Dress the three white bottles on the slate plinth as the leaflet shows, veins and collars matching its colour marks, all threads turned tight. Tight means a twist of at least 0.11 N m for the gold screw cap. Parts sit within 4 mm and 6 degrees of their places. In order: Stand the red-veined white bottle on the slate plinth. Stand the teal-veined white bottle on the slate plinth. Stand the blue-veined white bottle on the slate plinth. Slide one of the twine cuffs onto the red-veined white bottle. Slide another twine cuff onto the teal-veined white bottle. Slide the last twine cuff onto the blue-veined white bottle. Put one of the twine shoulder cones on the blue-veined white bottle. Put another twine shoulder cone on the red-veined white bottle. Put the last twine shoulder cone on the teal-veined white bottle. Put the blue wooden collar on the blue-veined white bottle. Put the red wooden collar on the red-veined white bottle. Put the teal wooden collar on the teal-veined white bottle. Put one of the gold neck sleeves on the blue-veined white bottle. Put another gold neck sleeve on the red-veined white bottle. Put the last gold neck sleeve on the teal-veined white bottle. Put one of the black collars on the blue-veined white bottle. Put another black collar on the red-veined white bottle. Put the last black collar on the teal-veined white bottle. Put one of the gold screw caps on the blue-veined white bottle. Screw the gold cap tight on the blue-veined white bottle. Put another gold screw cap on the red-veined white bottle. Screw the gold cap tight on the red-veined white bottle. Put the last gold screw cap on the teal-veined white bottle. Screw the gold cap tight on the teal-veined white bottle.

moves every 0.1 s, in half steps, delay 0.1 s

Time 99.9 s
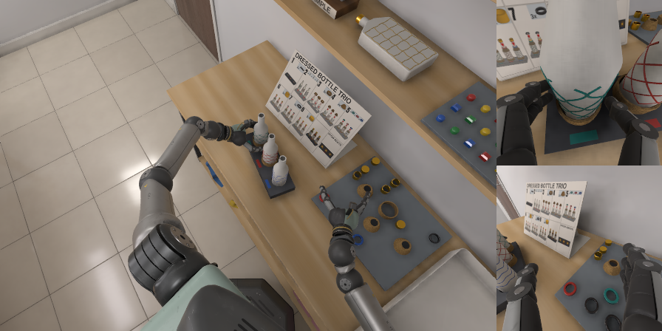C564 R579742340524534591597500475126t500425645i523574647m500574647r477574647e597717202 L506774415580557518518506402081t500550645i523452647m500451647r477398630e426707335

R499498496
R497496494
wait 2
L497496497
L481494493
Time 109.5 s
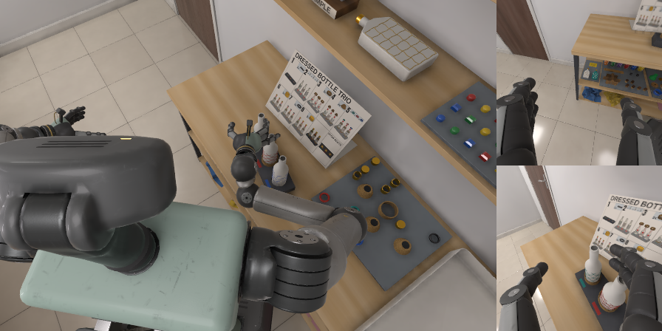C564 R500716393508542590599503490094t500441646i523553647m500553647r477603629e564695298 L336746418555557561572506431126t500576645i523426646m500427647r477426647e334672315

R606506448496528501500t500507499i500496499m500496499e484544401
R611510447496528498500t500508499i500498500m500498500e482538393
R611514447496526498500t500504500i500493500m500493500r500498502e483528391
R608516447497526500500t500498500i500499500m500499500r500500501e483520391
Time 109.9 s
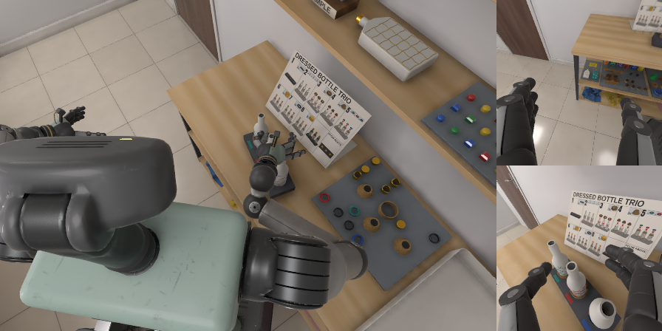C564 R523718382525546585595503470082t500448645i523548646m500548646r477603629e563702278 L336746417555557562572506431126t500576645i523426646m500427647r477426647e334672316

R608518447497524500500t500501500e495506405
R609522445497524500500i500501500m500501500
R605524446497522500500t500504500i500501500m500501500
R608528447497522500500r500502498
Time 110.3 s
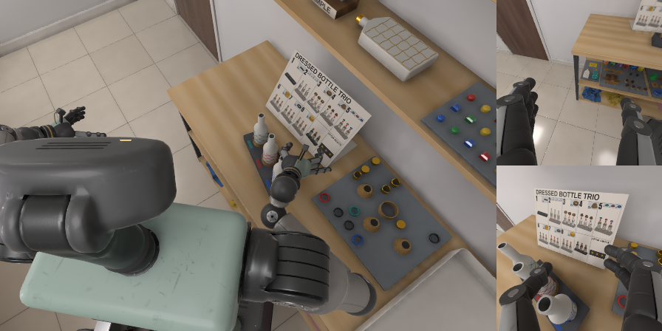C564 R547723370539549578589502454080t500449645i523546646m500546646r477601631e564702257 L336746417555557562572506431126t500576645i523426646m500427647r477426647e334672316

R605530446497522500500
R607534445497522500500e554446465
R604536445496522501500e554442470
R602536446496522501500e545442473
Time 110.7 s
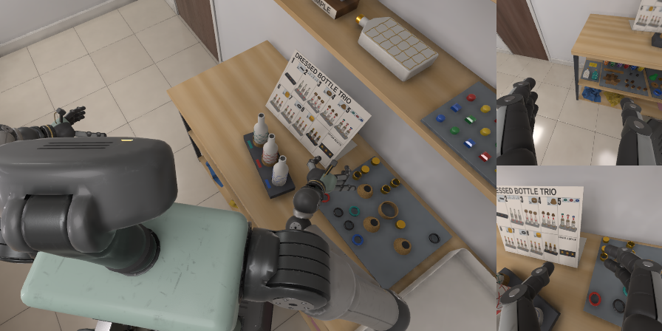C564 R570730359551551570581501441078t500451645i523546646m500546646r477601631e577691247 L336746417555557562572506431126t500576645i523426646m500427647r477426647e334672316

R598538447497522500500e540446475
R602544446497522500500
R598546450496522501500
R595548450496524501500
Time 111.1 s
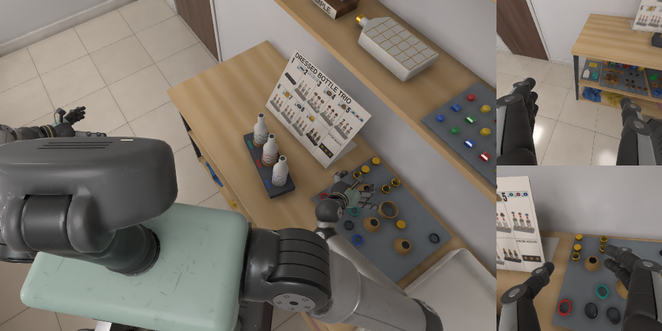C564 R593740347561553559570500428078t500451645i523547646m500547646r477601631e586679242 L336746417555557562572506431126t500576645i523426646m500427647r477426647e334672316

R592552453496524501500
R590558454494526500500
R586562461494528500500e471536491
R573566470494530503500e454560503
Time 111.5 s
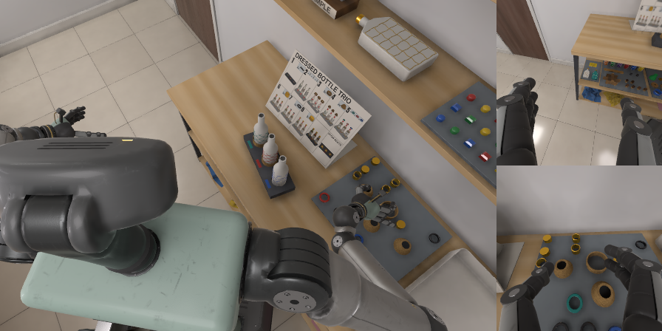C564 R613753337571555545555497416078t500451645i523547646m500547646r477601631e587676239 L336746417555557562572506431126t500576645i523426646m500427647r477426647e334672316

R556566479494532503500e440576516
R533554492496522501500e449562524
R516540499
R506520500500502500500
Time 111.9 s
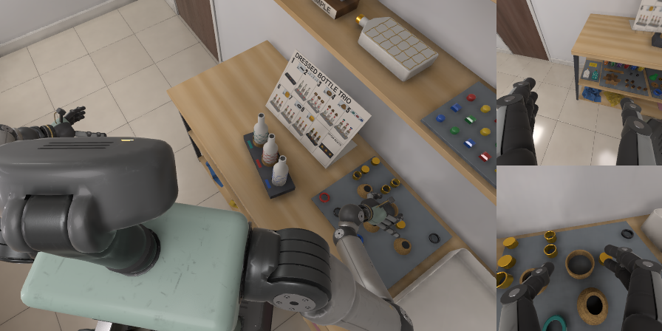C564 R624766334577558529538495408078t500451645i523547646m500547646r477601631e576689241 L336746417555557562572506431126t500576645i523426646m500427647r477426647e334672316

hold
hold
hold
hold
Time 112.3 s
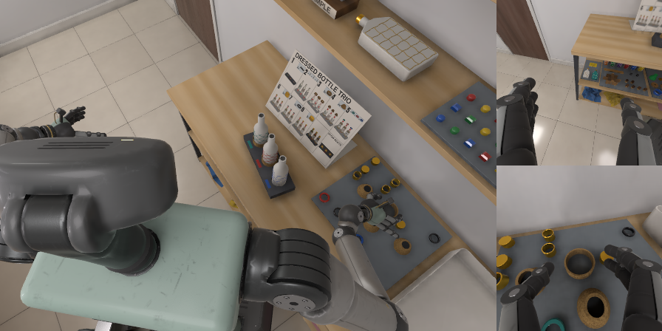C564 R624768334577558529538495408078t500451645i523547646m500547646r477601631e575691242 L336746417555557562572506431126t500576645i523426646m500427647r477426647e334672316

hold
R501500501
hold
hold
R500500497
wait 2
R511518501495500497500
